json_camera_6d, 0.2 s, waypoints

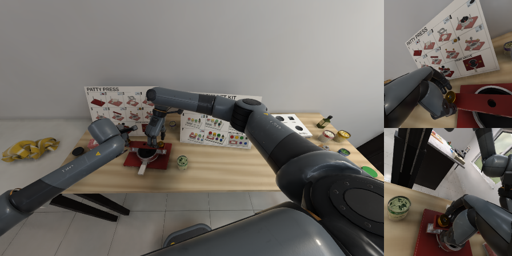R -162 67 638, -1 68 74, -49 64 -59, 33, tips 16 22 123, 26 73 125, 6 71 124, -14 43 57. L -329 64 641, 2 66 75, 50 64 -58, 33, tips 17 -22 124, 26 -72 124, 6 -71 125, -13 -40 67. Base. Camera 644, 0 -67 -74
{"right": {"position": [-0.162, 0.067, 0.638], "rotation": [0.874, 0.362, -0.324, -0.486, 0.642, -0.593], "gripper": 0.033, "thumb": [0.016, 0.022, 0.123], "index": [0.026, 0.073, 0.125], "middle": [0.006, 0.071, 0.124], "ring": [-0.014, 0.043, 0.057]}, "left": {"position": [-0.329, 0.064, 0.641], "rotation": [0.865, -0.386, 0.321, 0.502, 0.643, -0.578], "gripper": 0.033, "thumb": [0.017, -0.022, 0.124], "index": [0.026, -0.072, 0.124], "middle": [0.006, -0.071, 0.125], "ring": [-0.013, -0.040, 0.067]}, "base": [0.000, 0.000, 0.000]}

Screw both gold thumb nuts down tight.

{"right": {"position": [-0.159, 0.065, 0.643], "rotation": [0.872, 0.366, -0.326, -0.490, 0.646, -0.585], "gripper": 0.018, "thumb": [0.017, 0.024, 0.123], "index": [0.025, 0.066, 0.123], "middle": [0.006, 0.069, 0.124], "ring": [-0.014, 0.041, 0.067]}, "left": {"position": [-0.329, 0.063, 0.643], "rotation": [0.865, -0.386, 0.322, 0.502, 0.643, -0.579], "gripper": 0.030, "thumb": [0.017, -0.023, 0.124], "index": [0.026, -0.071, 0.125], "middle": [0.006, -0.068, 0.125], "ring": [-0.013, -0.040, 0.067]}, "base": [0.000, 0.000, 0.000]}
